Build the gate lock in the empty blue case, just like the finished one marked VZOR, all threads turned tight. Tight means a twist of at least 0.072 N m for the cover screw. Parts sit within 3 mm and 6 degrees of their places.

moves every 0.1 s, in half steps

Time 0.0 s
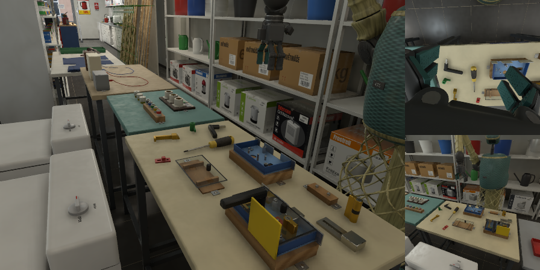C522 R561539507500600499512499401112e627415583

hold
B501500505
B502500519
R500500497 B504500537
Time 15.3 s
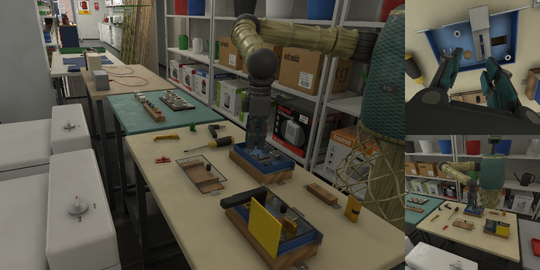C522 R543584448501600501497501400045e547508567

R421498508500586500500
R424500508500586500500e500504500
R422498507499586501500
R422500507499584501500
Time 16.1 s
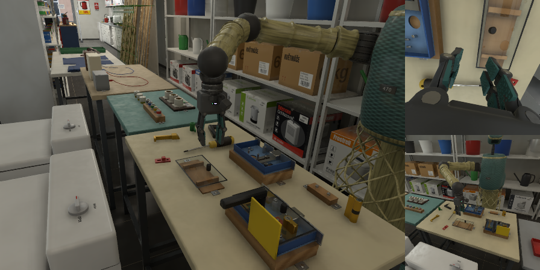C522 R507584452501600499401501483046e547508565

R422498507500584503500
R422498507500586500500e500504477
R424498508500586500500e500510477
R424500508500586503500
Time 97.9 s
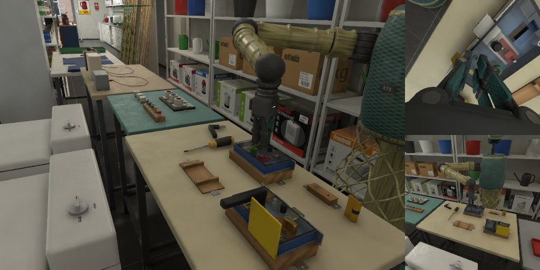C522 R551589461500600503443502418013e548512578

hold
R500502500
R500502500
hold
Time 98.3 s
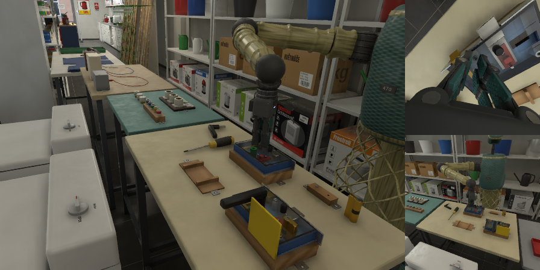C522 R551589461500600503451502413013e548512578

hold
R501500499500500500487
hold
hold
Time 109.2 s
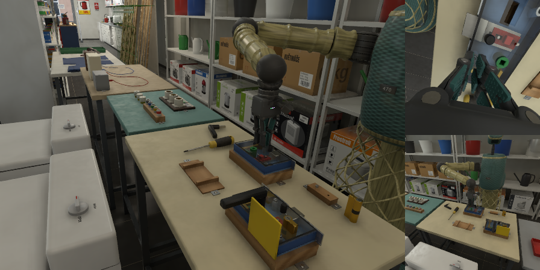C522 R553589462500600502409501460008e548512579

R511502503501590499500e500500500
R513502501501600499500e500500500
R513502499501604499500e500496497
R513502496501604499500e499500499
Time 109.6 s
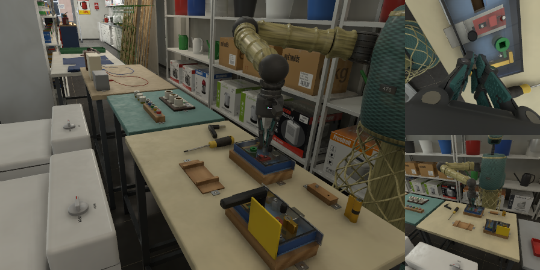C522 R555590462501600502404501528008e548511579

R511502494501604499500
R511502492500604500500
R510502490500604500500
R507500490499604499500e500500494
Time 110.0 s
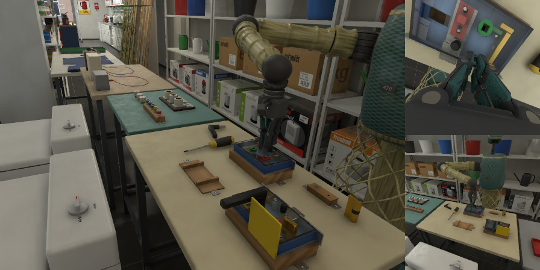C522 R557590460501600501451500587008e548509578

R506500489499604499500
R503500489499604499500
R500500489500596497500
R499502490499582499500e500498492
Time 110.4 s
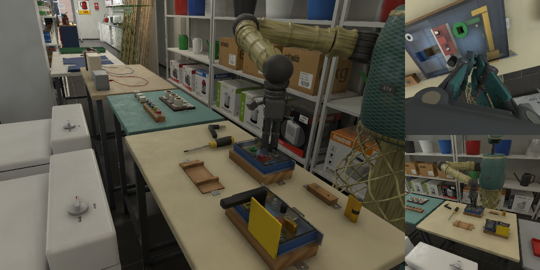C522 R558589458502600500523500597008e548508576

R500502494500558500500e499504496
hold
hold
R501502501500502500500
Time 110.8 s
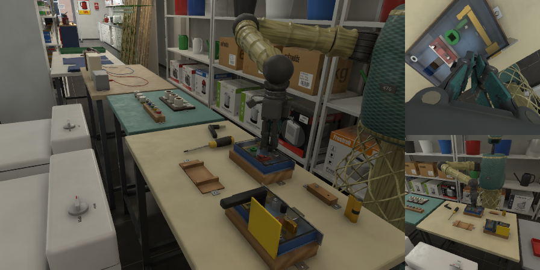C522 R557590457501600499547500588008e548508575

hold
hold
R501500501
R501498501499500499510
R503496500499500499506
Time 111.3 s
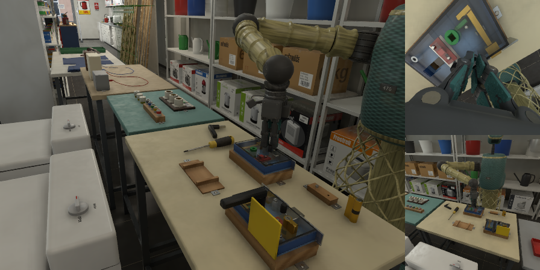C522 R557590457501600499548501588008e548508575

hold
R500498500
hold
hold
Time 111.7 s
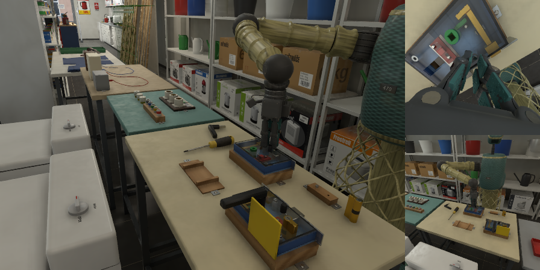C522 R558589457501600499548501588014e548508576

hold
hold
hold
R501482499501496501500
R504464493501488501500
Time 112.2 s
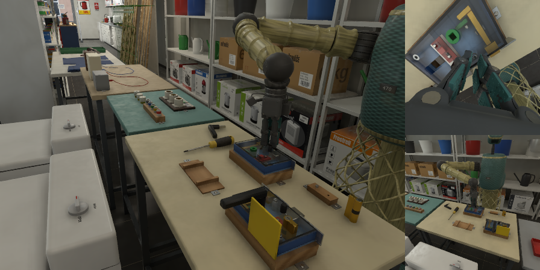C522 R558587457501600499546500589014e548507576

R518454473500462500500
R531458455500434500500
R538470442501418501500e497494441
R540484441501412501506e497504435
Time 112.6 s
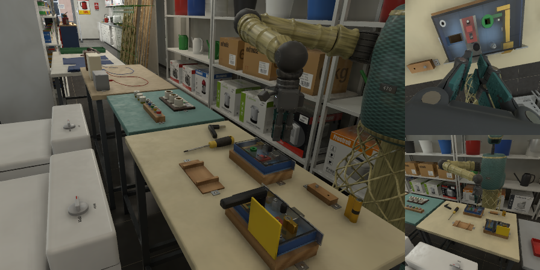C522 R564579447501600500498500600015e548503567

R541496439501408501500e497510435
R541500439499408501500
R541506439499408501500
R540512441499408501500
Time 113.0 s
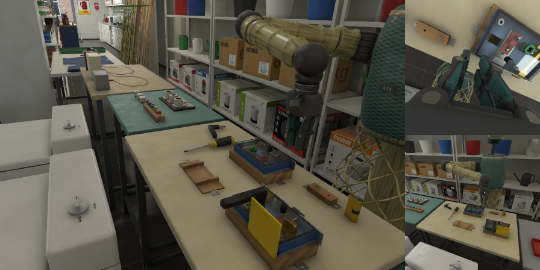C522 R573580435501600500435500576020e548505553

R540522441500410500500e503524435
R540532441500412500500e504532434
R535542445499418501500e506534438
R533546453499428501500e506532449
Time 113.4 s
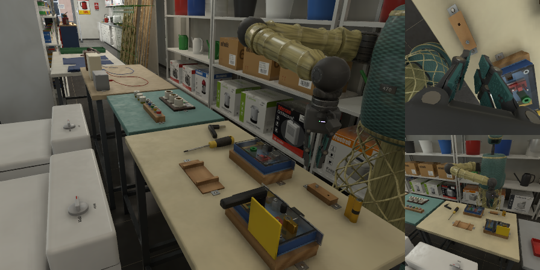C522 R581587422500600501403500523020e549511538

R521542470499452501500
R510532484499474501500
R504516496
hold
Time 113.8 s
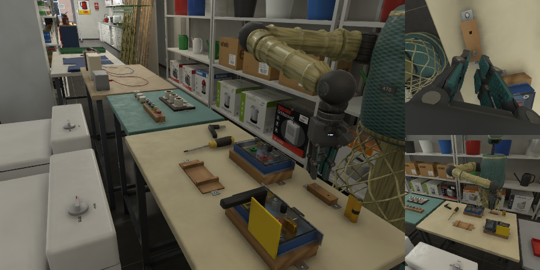C522 R583593419500600500400500505020e550515533

hold
hold
hold
R499516499500500500494
R499530499
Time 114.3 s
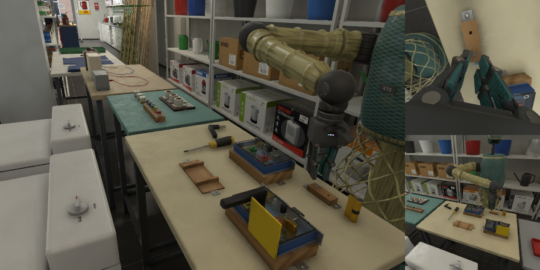C522 R583594419500600500400500505018e550515533

R501536499
R500530500
R501516501500498500500
R500504500
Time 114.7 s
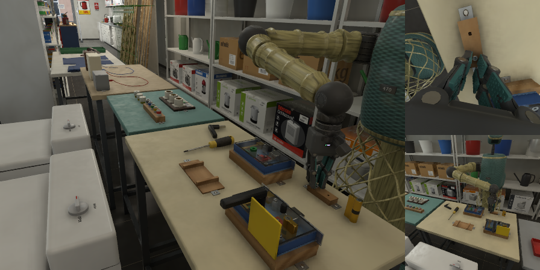C522 R583600419500600500400500505014e550518532

hold
hold
R501500499500500500486
hold
